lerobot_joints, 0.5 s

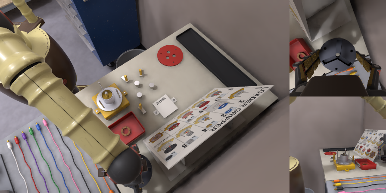R joints 15 47 20 54 0 58 -53, 778 -199 65, 1 -1 -100, 61 -79 1, 119. Torso joints 255. Base. Camera 851 -189 784, -23 35 -91, 89 45 -5
{"j1.pos": 14.9, "j2.pos": 47.0, "j3.pos": 20.2, "j4.pos": 53.9, "j5.pos": -0.2, "j6.pos": 57.6, "j7.pos": -52.6, "grip.pos": 90, "t1.pos": 255.3, "forward.pos": 0.0, "left.pos": 0.0, "turn_left.pos": 0.0}

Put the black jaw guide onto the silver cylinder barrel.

{"j1.pos": 11.5, "j2.pos": 29.4, "j3.pos": 26.2, "j4.pos": 70.5, "j5.pos": 0.1, "j6.pos": 53.1, "j7.pos": -31.2, "grip.pos": 82, "t1.pos": 255.3, "forward.pos": 0.0, "left.pos": 0.1, "turn_left.pos": 0.0}
